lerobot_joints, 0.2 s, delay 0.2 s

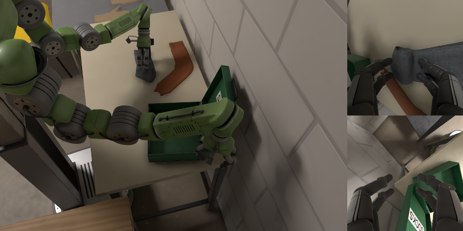R joints 29 22 64 32 75 -165 -89, 536 -451 236, 0 0 -100, -71 71 0, 52, tips 18 -34 146, 18 34 147, -18 34 146, -18 -34 146. L joints 19 8 47 36 145 152 -9, 486 224 41, -23 -53 -82, 33 75 -58, 54, tips 18 35 147, 18 -35 147, -18 -35 147, -18 35 147. Torso joints 722. Base. Camera 263 -800 1119, 19 52 -83, 93 -36 -1
{"right_j1.pos": 29.1, "right_j2.pos": 22.2, "right_j3.pos": 63.8, "right_j4.pos": 32.2, "right_j5.pos": 75.3, "right_j6.pos": -164.9, "right_j7.pos": -89.0, "right_grip.pos": 41, "right_thumb_x.pos": 18.4, "right_thumb_y.pos": -34.0, "right_thumb_z.pos": 146.4, "right_index_x.pos": 18.4, "right_index_y.pos": 34.2, "right_index_z.pos": 146.6, "right_middle_x.pos": -18.4, "right_middle_y.pos": 33.7, "right_middle_z.pos": 146.1, "right_ring_x.pos": -18.4, "right_ring_y.pos": -34.2, "right_ring_z.pos": 146.5, "left_j1.pos": 19.1, "left_j2.pos": 8.2, "left_j3.pos": 47.1, "left_j4.pos": 36.2, "left_j5.pos": 144.6, "left_j6.pos": 151.6, "left_j7.pos": -9.3, "left_grip.pos": 43, "left_thumb_x.pos": 18.3, "left_thumb_y.pos": 35.2, "left_thumb_z.pos": 146.7, "left_index_x.pos": 18.4, "left_index_y.pos": -35.0, "left_index_z.pos": 146.6, "left_middle_x.pos": -18.4, "left_middle_y.pos": -35.3, "left_middle_z.pos": 146.8, "left_ring_x.pos": -18.4, "left_ring_y.pos": 35.2, "left_ring_z.pos": 146.8, "t1.pos": 722.2, "forward.pos": 0.0, "left.pos": 0.0, "turn_left.pos": 0.0}

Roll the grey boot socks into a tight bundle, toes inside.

{"right_j1.pos": 29.2, "right_j2.pos": 22.1, "right_j3.pos": 63.9, "right_j4.pos": 32.2, "right_j5.pos": 75.4, "right_j6.pos": -165.0, "right_j7.pos": -89.0, "right_grip.pos": 41, "right_thumb_x.pos": 18.4, "right_thumb_y.pos": -34.2, "right_thumb_z.pos": 146.4, "right_index_x.pos": 18.4, "right_index_y.pos": 34.1, "right_index_z.pos": 146.6, "right_middle_x.pos": -18.4, "right_middle_y.pos": 34.0, "right_middle_z.pos": 146.2, "right_ring_x.pos": -18.4, "right_ring_y.pos": -34.0, "right_ring_z.pos": 146.5, "left_j1.pos": 17.5, "left_j2.pos": 1.9, "left_j3.pos": 56.5, "left_j4.pos": 40.2, "left_j5.pos": 137.3, "left_j6.pos": 152.8, "left_j7.pos": -10.0, "left_grip.pos": 42, "left_thumb_x.pos": 18.2, "left_thumb_y.pos": 35.0, "left_thumb_z.pos": 146.7, "left_index_x.pos": 18.4, "left_index_y.pos": -35.1, "left_index_z.pos": 146.9, "left_middle_x.pos": -18.4, "left_middle_y.pos": -35.5, "left_middle_z.pos": 147.0, "left_ring_x.pos": -18.4, "left_ring_y.pos": 35.2, "left_ring_z.pos": 147.0, "t1.pos": 722.2, "forward.pos": 0.1, "left.pos": -0.1, "turn_left.pos": 0.0}
